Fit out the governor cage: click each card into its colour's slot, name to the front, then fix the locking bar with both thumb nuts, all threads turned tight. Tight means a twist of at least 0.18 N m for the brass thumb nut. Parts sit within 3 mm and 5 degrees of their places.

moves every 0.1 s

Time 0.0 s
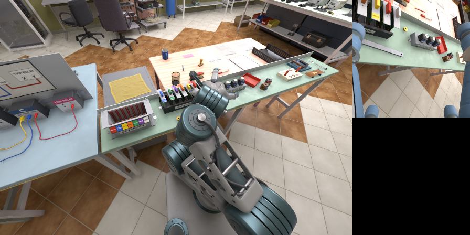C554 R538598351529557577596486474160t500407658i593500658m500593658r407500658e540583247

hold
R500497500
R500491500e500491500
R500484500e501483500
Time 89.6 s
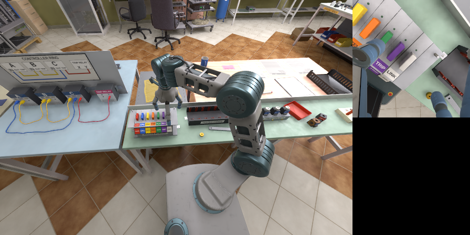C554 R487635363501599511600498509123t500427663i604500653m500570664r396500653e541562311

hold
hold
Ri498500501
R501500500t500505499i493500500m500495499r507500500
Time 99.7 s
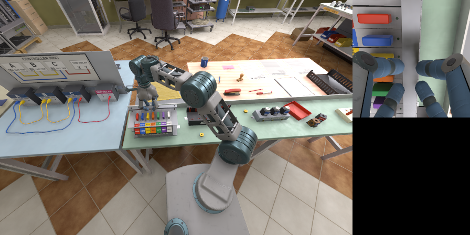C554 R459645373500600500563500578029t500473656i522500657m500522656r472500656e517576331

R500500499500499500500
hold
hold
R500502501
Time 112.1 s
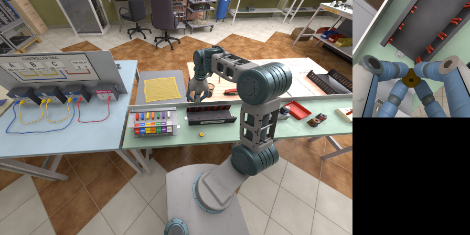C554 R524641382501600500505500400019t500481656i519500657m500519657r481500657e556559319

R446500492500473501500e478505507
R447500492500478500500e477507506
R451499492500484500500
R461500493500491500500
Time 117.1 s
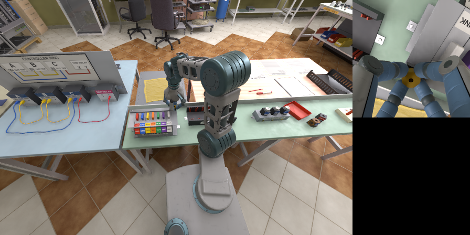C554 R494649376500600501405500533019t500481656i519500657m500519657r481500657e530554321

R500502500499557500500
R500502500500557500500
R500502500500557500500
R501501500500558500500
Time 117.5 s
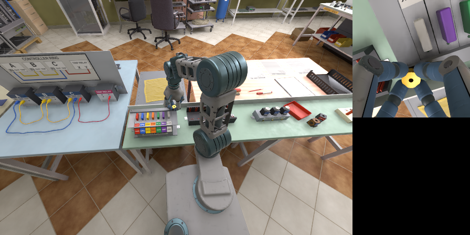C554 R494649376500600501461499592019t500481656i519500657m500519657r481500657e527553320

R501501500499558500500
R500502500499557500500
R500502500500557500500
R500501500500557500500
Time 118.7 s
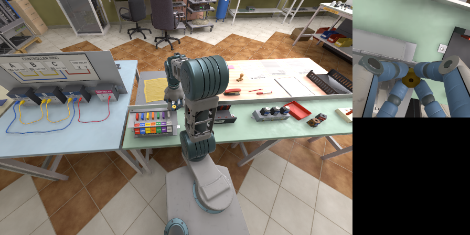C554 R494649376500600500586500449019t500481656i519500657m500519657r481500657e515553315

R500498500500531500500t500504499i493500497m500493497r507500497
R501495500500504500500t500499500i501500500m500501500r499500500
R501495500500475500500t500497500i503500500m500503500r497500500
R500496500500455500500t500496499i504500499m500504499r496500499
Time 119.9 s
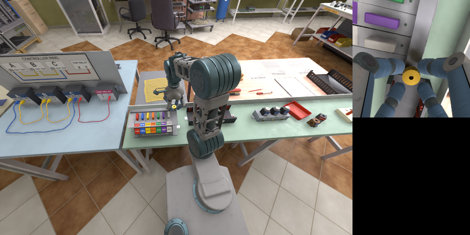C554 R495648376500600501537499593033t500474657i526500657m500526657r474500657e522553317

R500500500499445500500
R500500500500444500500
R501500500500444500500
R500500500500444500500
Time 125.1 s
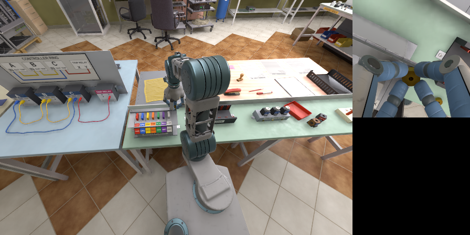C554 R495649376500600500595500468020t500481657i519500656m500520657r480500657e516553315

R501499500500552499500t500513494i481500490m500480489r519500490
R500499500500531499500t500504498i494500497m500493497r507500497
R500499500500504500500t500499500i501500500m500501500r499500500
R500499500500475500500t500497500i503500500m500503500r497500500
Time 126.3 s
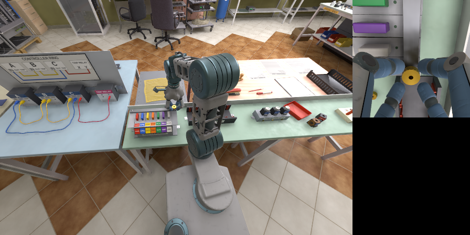C554 R494648376500600500555500584034t500474657i526500657m500526657r474500657e521553317

R500500500500445500500
R500500500500445500500
R500500500499444500500
R500499500500444500500
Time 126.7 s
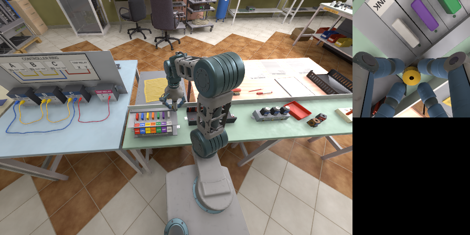C554 R495648376500600500476500597034t500473657i526500657m500527657r474500657e525553318

R500500500500445500500
R500500500500445500500
R500500500500445500500
R500500500500445500500
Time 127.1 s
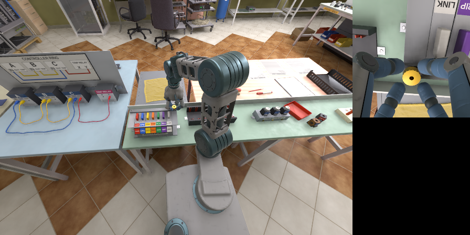C554 R495648376500600500412500548034t500473657i526500657m500527657r474500657e528553320

R500500500500445500500
R500500500500445500500
R500500500500445500500
R500500500500445500500
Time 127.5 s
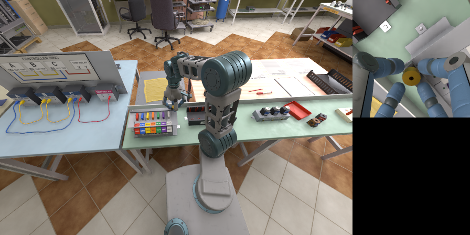C554 R494648376500600500405500469034t500473657i526500657m500527657r474500657e530554321

R500499500500444499500
R500500500500444499500
R500500500500445500500
R500500500500445500500
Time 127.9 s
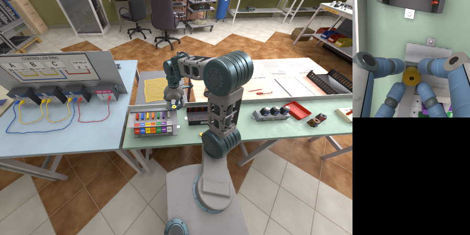C554 R494648376500600500458500409034t500473657i526500657m500527657r474500657e532554322

R501500500500445500500
R500500500500445500500
R500500500500448500500t500504500i497500500m500495500r504500500
R500500500500465500500
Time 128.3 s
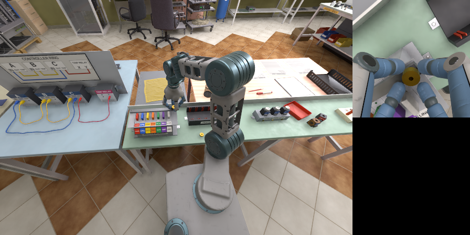C554 R494648376501600500533500406030t500475657i525500657m500525657r475500657e534555323

R500500500500485500500t500504500i497500500m500495500r504500500
R500501500500496500500t500504500i497500500m500495500r504500500
Rt500504500i497500500m500495500r504500500
R500500500t500504500i497500501m500499500r504500500
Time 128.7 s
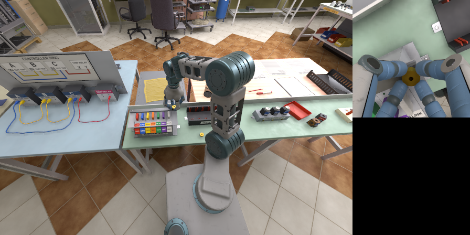C554 R494649376501600500540500408022t500479658i522500657m500521658r479500658e534555323

Rt500499500i497500501m500501500r499500500
R500500500500504500500i496500501
R500500500500523500500t500505498i495500498m500492497r507500497
R500501500500544500500t500512495i486500492m500482492r517500492
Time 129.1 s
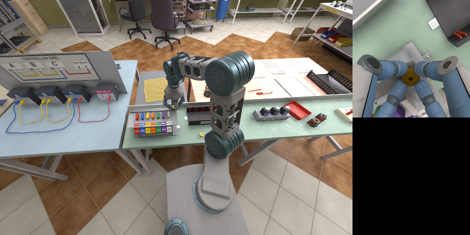C554 R494649376501600500518500402022t500480657i520500658m500520658r479500657e534555323

R500501500500554500500t500515493i480500488m500477488r523500489
R500500500500557500500t500515492i478500487m500476487r524500487
R500500500500557500500t500516492i477500486m500474485r526500486
R500500500500556500500t500517491i476500485m500473484r526500485
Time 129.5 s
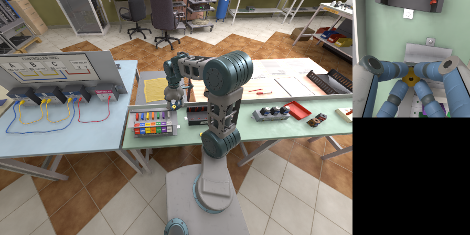C554 R494649376500600500439500421019t500481657i518500657m500519657r481500657e532554322

R500499500500556500500
R500499501500557500500r526500485
R500499501500557500500
R500499501500557500500
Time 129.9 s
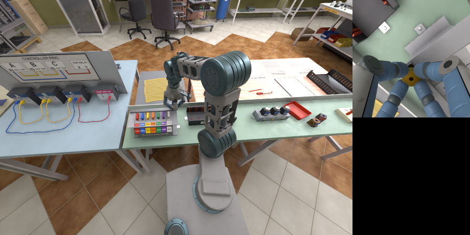C554 R495649376500600500400500492019t500481657i519500657m500519657r481500657e530554321

R500499501500556500500
R500499501500556499500
R500499501500557499500
R500499501500557500500e497500498
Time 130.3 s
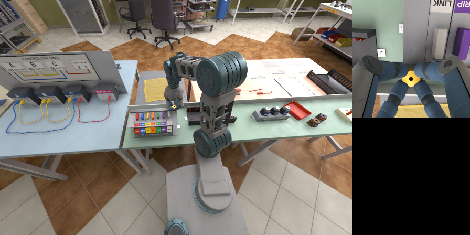C554 R494649376501600500428501569019t500481657i518500657m500519657r481500657e527553320

R501499501501556500500
R501499501500556500500
R501499500500557500500
R501499500500557500500
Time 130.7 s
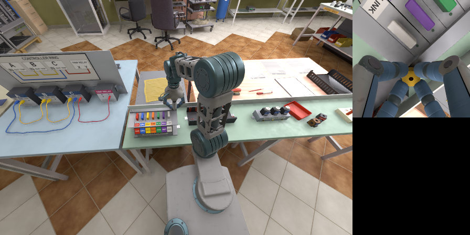C554 R494649376500600500503500600019t500481657i519500657m500519657r481500657e525553318

R501499500500556500500
R501499500500556500500
R501499500500557500500
R501499500500557500500i477500486m501473484
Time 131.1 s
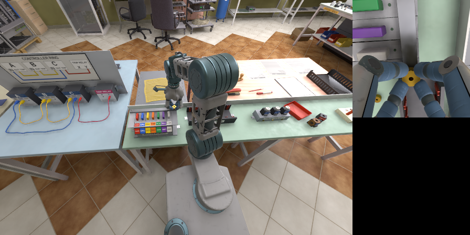C554 R494649376500600500576500565019t500481657i519500657m500519657r481500657e521553317

R501499500500556500500m501473484
R501499500501556500500m501473484
R501499500501557500500m501473484
R501499500500557500500m502473484
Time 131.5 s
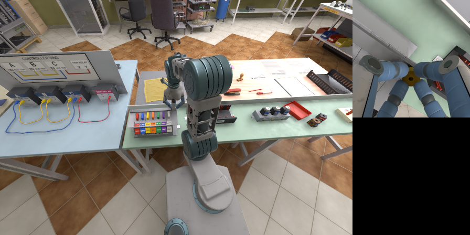C554 R495649376500600500599500487019t500481657i519500657m500519657r481500657e517553315

R500499500500556500500m502473484
R500499500500552500500t500513494i482500491m501479489r520500489
R501498500500530500500t500504498i494500497m500493497r507500497
R501497500500503500500t500499500i501500500m500501500r499500500
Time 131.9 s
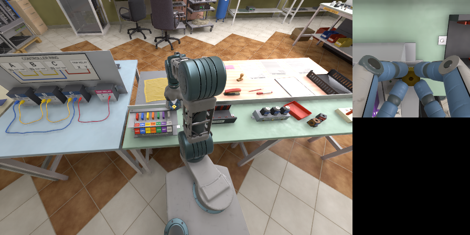C554 R495649376500600500576500435020t500480657i519500657m500520658r480500657e514553314

R500498500500475500500t500497500i503500500m500503500r497500500
R500498500501455500500t500495500i505500500m500505500r496500500
R500499500500446500500t500494500i506500500m500506500r495500500
R500500499500444500500t500496500m500505500r496500500
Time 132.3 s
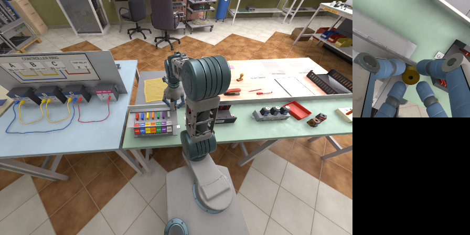C554 R494648377500600500600500494032t500474657i525500657m500525658r475500658e516553315

R500500500500444500500e513500505
R501500500500444500500
R501500500500445500500
R500500500500445500500
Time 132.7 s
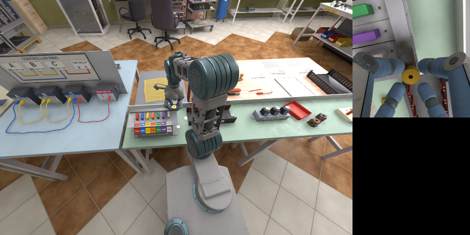C554 R495648376500600500572500570034t500474657i526500657m500527658r473500657e521553316

R499500500500445500500
R500500500499444500500
R500500500500444500500
R500500500500445500500
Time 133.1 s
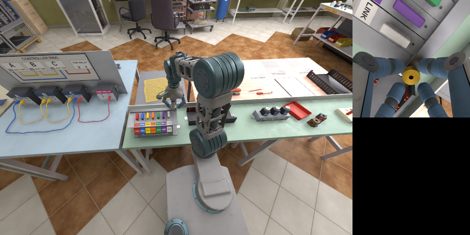C554 R494648376500600500497500600034t500474657i527500657m500527658r473500657e524553318

R500500500500445500500
R500500500500445500500
R500500500500445500500
R500500500500444500500
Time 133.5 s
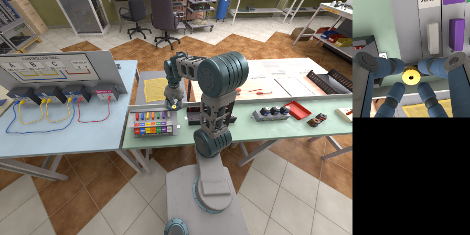C554 R494648376500600500425500566034t500474657i527500657m500527658r473500657e527553319

R500500500500444500500
R500499500500445500500
R500499500500445499500
R500500500500445499500
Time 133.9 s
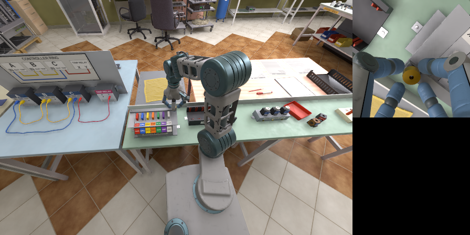C554 R494648376500600500401500489034t500474657i527500657m500527658r473500657e530554321

R500500500500445500500
R501500500500444500500
R501500500500444500500
R500500500500445500500
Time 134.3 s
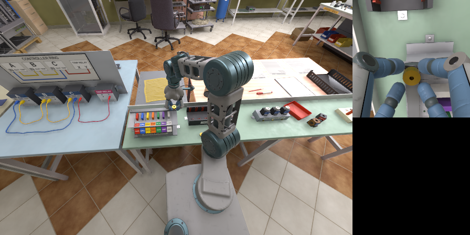C554 R495648377500600500440500420034t500474657i527500657m500527658r473500657e532554322

R500500500500445500500
R500500500500444500500
R500500500500444500500
R500500500500448500500t500504501i496500500m500494500r505500500
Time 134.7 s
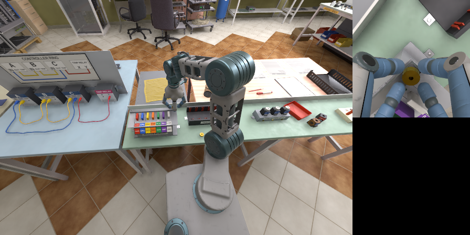C554 R495648376500600500518500402034t500474657i526500657m500527658r474500657e534555323

R500501500500466500500
R500501500500485500500t500504500i496500500r505500500
R500501500t500506500i496500500m500494500r505500500
Rt500506500i496500500m500494500r505500500
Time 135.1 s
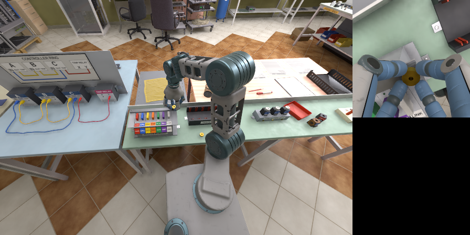C554 R495649376500600500540500408022t500480658i522500657m500521658r479500658e534555323

R500500500500500500500t500505500i496500501m500499500r501500500
Rt500500499i495500500m500500499r500500499
R500501500500504500500t500506497i495500497m500491496r508500496
R500501500500523500500t500512494i486500492m500480491r518500492
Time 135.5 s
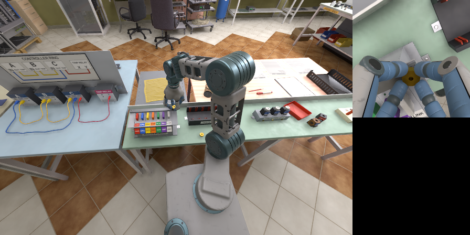C554 R494649376500600500534500406020t500481658i519500657m500520658r479500657e534555323

R500501500500544500500t500515493i482500490m500477489r522500490
R500500500500555500500t500515493i481500490m500477488r522500489
R500500500500557500500t500517492i479500488m500475486r524500487
R500500500500556500500t500518490i476500486m500472484r526500485
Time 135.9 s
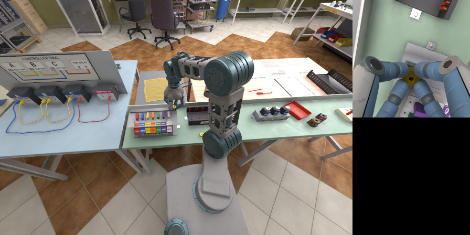C554 R494649376500600500457500410018t500482658i519500657m500519658r481500657e533555322

R500500500500556500500t500519490i475500485m500471483r527500484
R500500500500557500500
R500500500500557500500
R500500500500556500500
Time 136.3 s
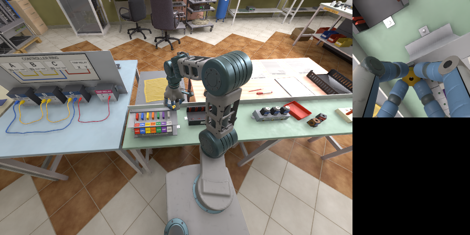C554 R495649376500600500404500472018t500482657i518500657m500519658r481500657e531554321

R500500500500556500500
R500500501500556500500
R500500501500557500500
R500500501500557500500
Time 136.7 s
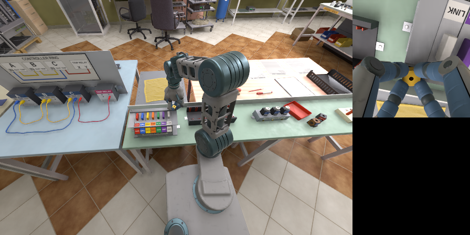C554 R494649376500600500415500553018t500482657i518500657m500519658r481500657e528553320

R500500501500556500500
R500500501499556500500e496500499
R501500501500557500500
R501500501500557500500
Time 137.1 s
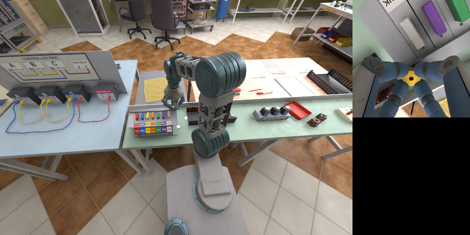C554 R494649376500600500482500598018t500482657i519500657m500519658r481500657e526553319

R501499501500557500500
R501499501500556500500
R501500501500556500500
R501499500500557500500
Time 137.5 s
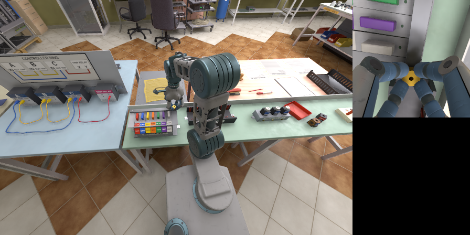C554 R494649376500600500561500579018t500482657i518500657m500519658r481500657e522553317

R501499500500557500500
R501499500501556500500
R501499500501556500500
R501499500500557500500
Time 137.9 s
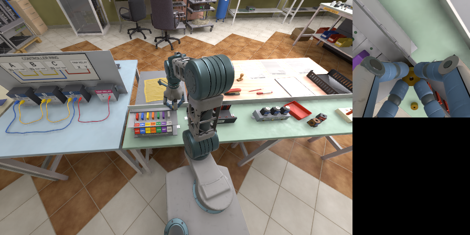C554 R494649376500600500600500508018t500482657i518500657m500519658r481500657e518553315

R501499500500557500500
R501499500500556500500
R501499500500552500500t500514493i481500489m500478488r521500489
R501498500500531500500t500505498i493500497m500492497r507500497
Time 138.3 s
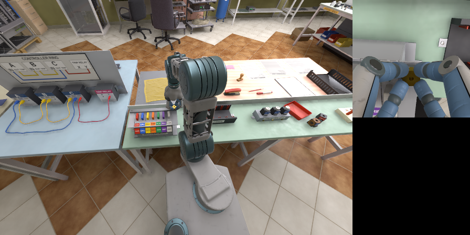C554 R495649376500600500577500436018t500482658i519500657m500519658r481500658e514553314

R501497500501504500500t500499500i501500500m500501500r499500500
R501498500501475500500t500497500i503500500m500503500r497500500
R500498500500455500500t500495499i505500499m500505499r496500499e510499503
R500499500500446499500t500493499i508500500m500507499r494500499
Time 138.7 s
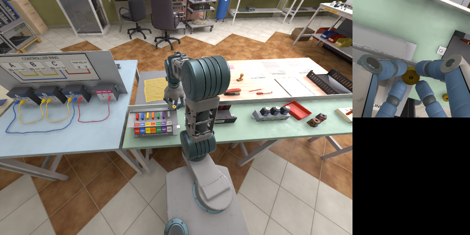C554 R495648377500600500597500474027t500477657i522500657m500523658r477500658e516553314

R500500500500444500500r494500499
R500500499500444500500t500497500i503500501m500503500r497500500
R500500500500444500500
R500500500500445500500r501500500
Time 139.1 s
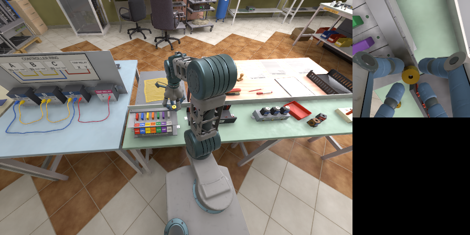C554 R494648376500600501584500554036t500473657i527500658m500527658r473500657e520553316

R500500500499445500500t500501500m500499500
R500500500499444500500
R500500500500444500500
R500500500500445500500
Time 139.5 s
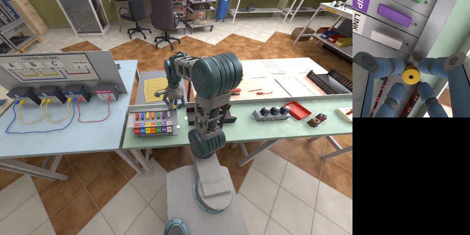C554 R494648376500600500518500598034t500474657i527500658m500527658r473500657e523553317

R500500500500445500500
R500500500500444500500
R500499500500444500500
R500499500500445500500
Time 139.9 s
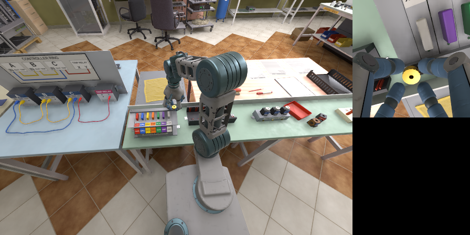C554 R494648376500600500440500580034t500474657i527500658m500527658r473500657e527553319

R500500500500445500500
R500501500500445500500
R500500500500444500500
R500500500500444500500
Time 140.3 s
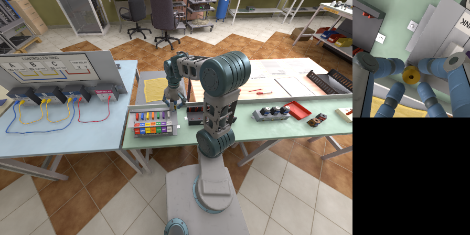C554 R494648376500600500400500509034t500474657i527500658m500527658r473500657e529553320

R501500500500445499500
R501500500500445499500
R500500500500444500500
R500500500500444500500
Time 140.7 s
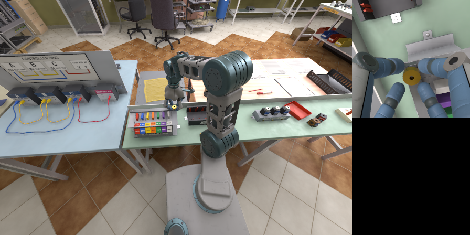C554 R495648376500600500426500433034t500474657i527500658m500527658r473500657e531554322

R500500500500445500500
R500499500500445500500
R500499500500444500500
R500500500500444500500
